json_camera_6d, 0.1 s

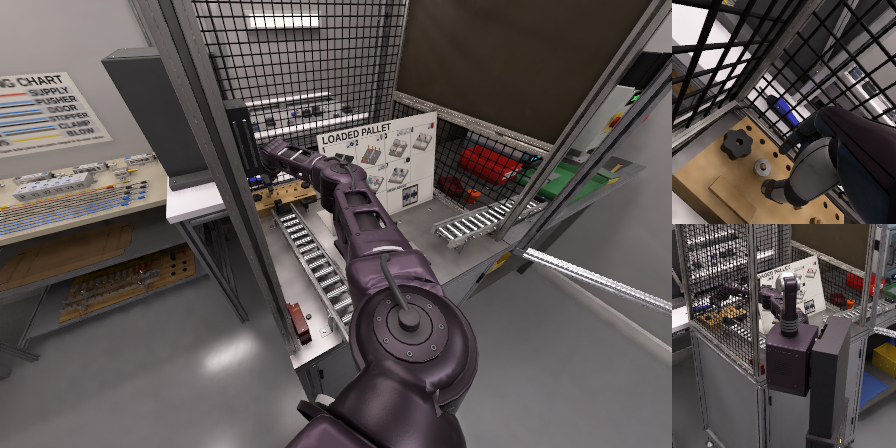R -234 -126 775, -5 68 73, -54 -63 55, 20, tips 13 17 104, 13 62 106, 6 37 62, -8 33 56, -18 33 50. Base. Head -60 43. Camera 516, 0 -73 -68
{"arm": {"position": [-0.234, -0.126, 0.775], "rotation": [-0.838, 0.372, -0.399, -0.544, -0.632, 0.552], "gripper": 0.020, "thumb": [0.013, 0.017, 0.104], "index": [0.013, 0.062, 0.106], "middle": [0.006, 0.037, 0.062], "ring": [-0.008, 0.033, 0.056], "little": [-0.018, 0.033, 0.050]}, "base": [0.000, 0.000, 0.000], "head": [-1.050, 0.751]}

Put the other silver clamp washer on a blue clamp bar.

{"arm": {"position": [-0.233, -0.126, 0.775], "rotation": [-0.838, 0.373, -0.398, -0.544, -0.632, 0.552], "gripper": 0.020, "thumb": [0.013, 0.017, 0.105], "index": [0.013, 0.062, 0.106], "middle": [0.006, 0.037, 0.063], "ring": [-0.008, 0.033, 0.056], "little": [-0.018, 0.033, 0.050]}, "base": [0.000, 0.000, 0.000], "head": [-1.050, 0.751]}
